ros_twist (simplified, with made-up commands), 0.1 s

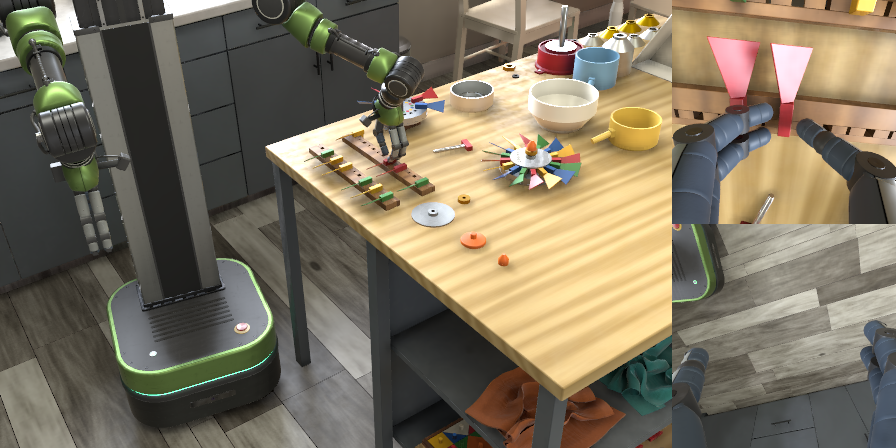R 660 -171 1046, 0 0 -100, 100 0 0, 126, tips 0 -75 146, 12 74 147, -12 74 147. L 335 548 847, 3 0 -100, -98 -21 -3, 20, tips 0 19 145, 12 -18 147, -12 -18 146. Base. Camera 1911 -129 1810, -78 26 -56, 35 93 -6

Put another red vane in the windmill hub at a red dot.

right_twist: {linear: {x: 0.000, y: 0.000, z: 0.000}, angular: {x: 0.00, y: 0.00, z: 0.00}}
right_gripper: {position: 0.126}
right_thumb: {thumb_x: 0.000, thumb_y: 0.000, thumb_z: 0.000}
right_index: {index_x: 0.000, index_y: 0.000, index_z: 0.000}
right_middle: {middle_x: 0.000, middle_y: 0.000, middle_z: 0.000}
left_twist: {linear: {x: 0.002, y: 0.002, z: -0.027}, angular: {x: 0.00, y: 0.00, z: 0.00}}
left_gripper: {position: 0.020}
left_thumb: {thumb_x: 0.000, thumb_y: 0.000, thumb_z: 0.000}
left_index: {index_x: 0.000, index_y: 0.000, index_z: 0.000}
left_middle: {middle_x: 0.000, middle_y: 0.000, middle_z: 0.000}
cmd_vel: {linear: {x: 0.000, y: 0.000}, angular: {z: 0.00}}
